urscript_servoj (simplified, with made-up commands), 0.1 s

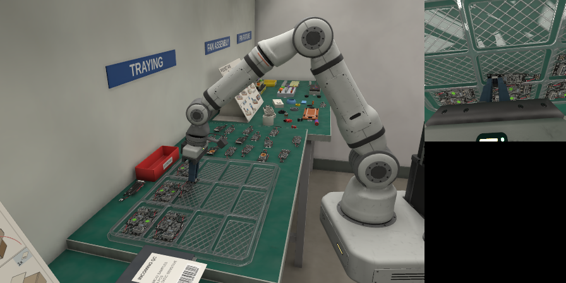R joints 10 24 106 -2 42 9, 589 -94 924, 15 -5 -99, 30 96 0, 12. Torso joints 430. Base. Camera 490 873 1410, 3 -93 -35, -100 -2 -3
servoj([0.1662, 0.4104, 1.8525, -0.0360, 0.7269, 0.1584])
rq_move(228)
set_torso([0.430])
set_base([0.000, 0.000, 0.0000])

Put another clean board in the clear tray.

servoj([0.1679, 0.4302, 1.8668, -0.0369, 0.6929, 0.1581])
rq_move(235)
set_base([0.000, 0.000, -0.0004])
